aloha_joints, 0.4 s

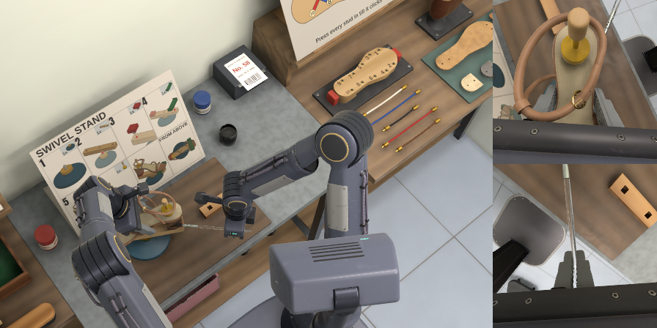R joints -1 32 14 123 -45 40 6, 368 -145 947, 0 -1 -100, 71 -71 0, 4. L joints -12 61 -5 73 16 59 65, 529 11 927, -22 -45 -87, -89 45 0, 50. Torso joints 588. Base. Camera -161 325 2590, 35 -32 -88, -62 -78 4
[-0.202, 1.060, -0.090, 1.268, 0.273, 1.037, 1.126, 0.46, -0.012, 0.556, 0.239, 2.139, -0.779, 0.706, 0.103, 0.04, 0.588, 0.000, 0.000, 0.000]

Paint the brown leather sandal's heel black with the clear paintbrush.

[-0.202, 1.064, -0.090, 1.263, 0.273, 1.043, 1.128, 0.30, 0.104, 0.576, 0.268, 2.037, -0.777, 0.758, -0.176, 0.00, 0.588, 0.000, 0.000, 0.000]
